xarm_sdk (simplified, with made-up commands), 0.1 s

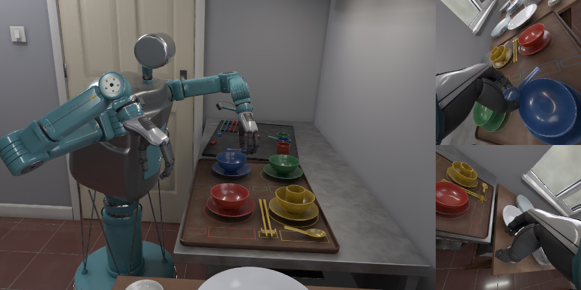R 331 -466 202, 0 0 -100, 94 -34 0, 48, tips 15 15 124, 21 78 126, 4 78 125. L 520 -5 109, -3 -1 -100, -60 80 1, 30, tips 16 -25 124, 21 -69 125, 4 -70 125. Base. Camera 609 -1213 553, -15 93 -34, 98 17 3
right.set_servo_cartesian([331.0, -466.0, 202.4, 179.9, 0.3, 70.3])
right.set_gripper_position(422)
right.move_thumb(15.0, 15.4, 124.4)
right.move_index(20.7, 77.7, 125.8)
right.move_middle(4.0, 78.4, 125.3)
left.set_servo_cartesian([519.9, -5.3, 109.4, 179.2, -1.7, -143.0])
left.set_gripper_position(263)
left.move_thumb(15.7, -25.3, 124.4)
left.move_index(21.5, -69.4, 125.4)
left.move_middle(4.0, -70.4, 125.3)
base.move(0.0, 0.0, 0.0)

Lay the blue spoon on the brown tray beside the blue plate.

right.set_servo_cartesian([331.0, -466.1, 202.3, 179.9, 0.2, 70.3])
right.set_gripper_position(425)
right.move_thumb(15.1, 15.1, 124.4)
right.move_middle(4.0, 78.7, 125.3)
left.set_servo_cartesian([517.0, -53.7, 108.6, 179.3, -1.8, -152.2])
left.set_gripper_position(135)
left.move_thumb(16.9, -34.1, 122.6)
left.move_index(21.2, -63.3, 124.1)
left.move_middle(4.2, -67.7, 124.8)
base.move(0.1, 0.2, 0.0)
